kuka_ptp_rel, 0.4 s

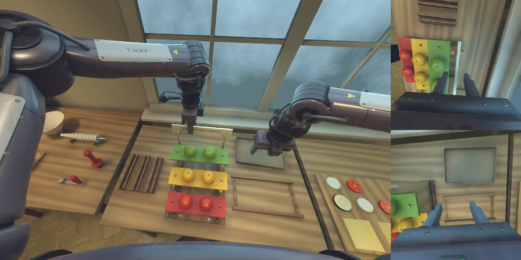R joints 114 60 -121 121 -71 -5 -25, 441 -257 226, 18 -2 -98, -10 -99 0, 64. L joints 112 7 -116 79 -71 25 65, 530 14 270, 0 0 -100, 99 -11 0, 36. Torso joints 860. Base. Head 0 50. Camera 134 -2 726, 64 0 -77, 0 -100 0

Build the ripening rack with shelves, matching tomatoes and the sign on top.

R: PTP_REL {A1 -0.07, A2 -0.33, A3 0.06, A4 -0.12, A5 -0.01, A6 0.05, A7 0.21}
L: PTP_REL {A1 7.70, A2 6.43, A3 -3.34, A4 5.66, A5 0.33, A6 4.95, A7 -2.33}
L: GRIP(59.9)
